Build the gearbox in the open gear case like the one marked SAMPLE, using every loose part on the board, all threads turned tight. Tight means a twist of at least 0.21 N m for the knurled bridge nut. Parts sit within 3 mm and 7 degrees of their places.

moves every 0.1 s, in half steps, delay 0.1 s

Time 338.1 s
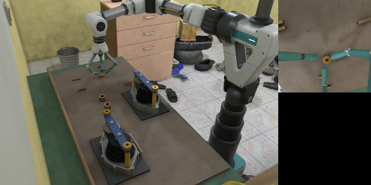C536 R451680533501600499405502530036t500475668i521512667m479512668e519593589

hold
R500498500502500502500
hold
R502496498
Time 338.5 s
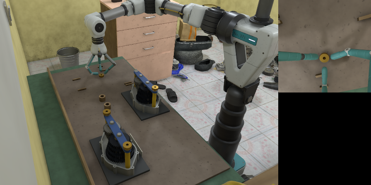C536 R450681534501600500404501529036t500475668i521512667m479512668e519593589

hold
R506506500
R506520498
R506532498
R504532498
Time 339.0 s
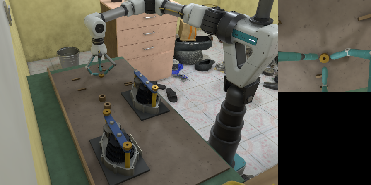C536 R450683534500600500404500529036t500475668i521512667m479512668e518594589

R504522498
R504510500
hold
hold
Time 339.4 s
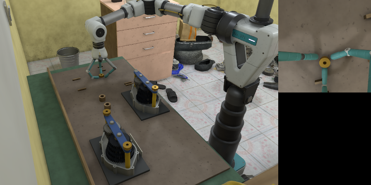C536 R450687534500600500404500529036t500475668i521512667m479512668e518595589

hold
Rt500505500i496498500m504498500
hold
Rt500505500i496498500m504498500
Rt500501500i499500500
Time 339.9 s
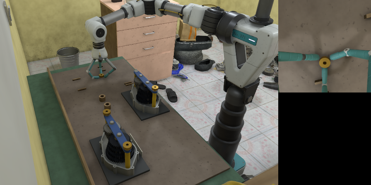C536 R450687534500600500404500529028t500480668i518510667m482510667e518595589

Rt500504498i496498498m504497498
Rt500506496i493496496m508496496
R504490498t500504498i495497498m505497497
R504478496t500504498i495497498m505497497
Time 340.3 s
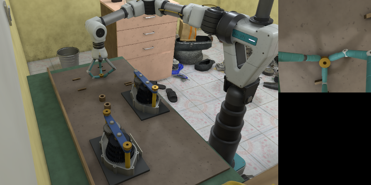C536 R450687534500600500404500529023t500483666i516509666m485509667e518595589

R515458489500496500500
R532442476500488500500
R555430460500478500500
R574424446500466500500
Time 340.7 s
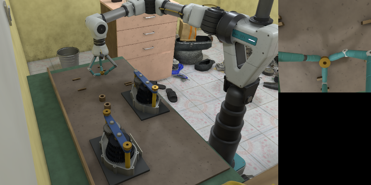C536 R454679530500600500403500523023t500482666i516509666m485509667e520593591

R587424439500458500500
R589426435500454500500t500505498i493496497m507496497
R589430435500454498500t500506497i492496496m508495496
R587430437500454498500e496484498
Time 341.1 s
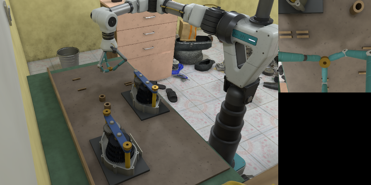C536 R468667520500600500400500498022t500483666i516509666m485509666e521592592

R585432438500452498500e495480492
R585432438500452498500e493478487
R587430437500452498500e487480483
R589430435500454498500e484480479
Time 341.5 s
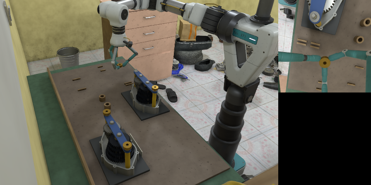C536 R483656510500600500404500470022t500483666i515509666m485509666e520588590

R587430437500458500500e484474477
R581436442500462500500
R566448453500470500500
R549462466500480498500
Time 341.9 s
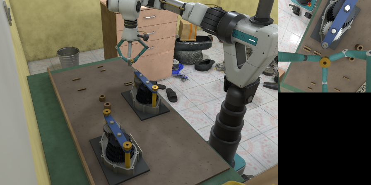C536 R496645500500600500414500449022t500483666i515509666m485509666e516583585

R532476478500488498500
R517486489
hold
hold
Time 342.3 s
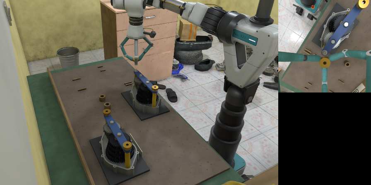C536 R500642497500600500417501445022t500483666i515509666m485509666e515582583

hold
R504502498500494500500
R504506498500486500500
R504512498500476500500
R504516500500468500500
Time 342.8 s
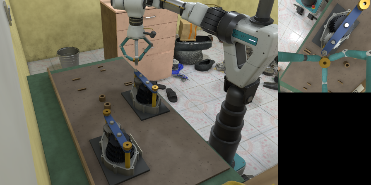C536 R500643497501600500419501441022t500483666i515509666m485509666e515582583

R504518500500462500500
R504518500500458500500
R504518498500458500500
R504518498500460500500
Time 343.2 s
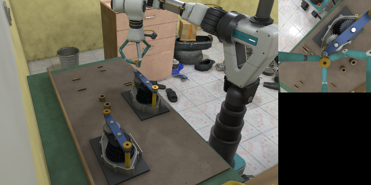C536 R500646497501600500434501425022t500483666i515509666m485509666e515584583

R504516498500466502500
R504514498500472502500
R504516500500482500500
R504516500500490500500t500505498i492495495
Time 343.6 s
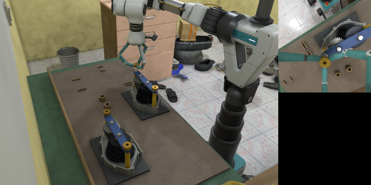C536 R500650497500600500450500413022t500483666i515509666m485509666e515585583

R504518500
R504514498
R502510498
R502504498
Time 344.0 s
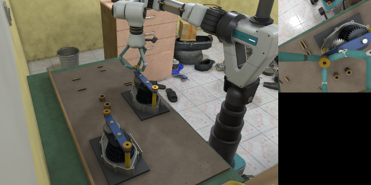C536 R500653497500600500453500412022t500482666i515508665m485508666e515586584

hold
hold
R504498498500522500500e506496506
R504498498500548500500
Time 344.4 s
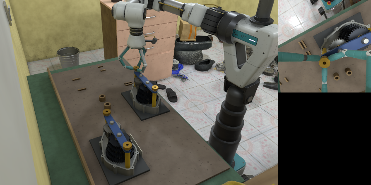C536 R500653497500600500452500412022t500482666i515508665m485508666e515586584

R504498500500584500500
R504498500500610500500t500506497i492497497
R504498500500628500500e507500509
R504498498500636500500
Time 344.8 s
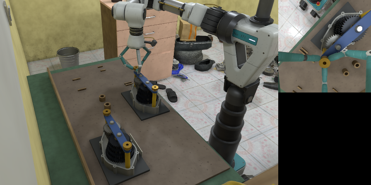C536 R500653497501600500417501445022t500483666i515509666m485509666e515585584

R502498498500638500500
R502498498500638500500
R502498498500638502500e505502508
R502498498500638502500
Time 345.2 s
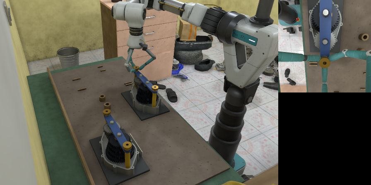C536 R500653497501600500402501521022t500483666i515509666m485509666e515585584

R502496498500638500500
R504498500500640500500e506500506
R504498500500640500500
R504498498500638500500
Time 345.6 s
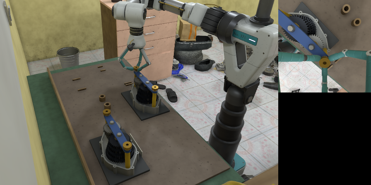C536 R500653497500600499448501586022t500483666i515509666m485509666e516585584

R504498500500638500500e506496504
R502496500500638500500
R504496500500638500500
R504498498500638500500
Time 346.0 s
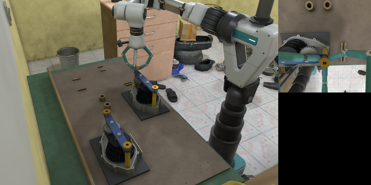C536 R500653497500600500526500597022t500483666i515509666m485509666e516584584

R504498500500638500500
R504498498500640500500e504494502
R504496500500640500500
R504496498500638500500
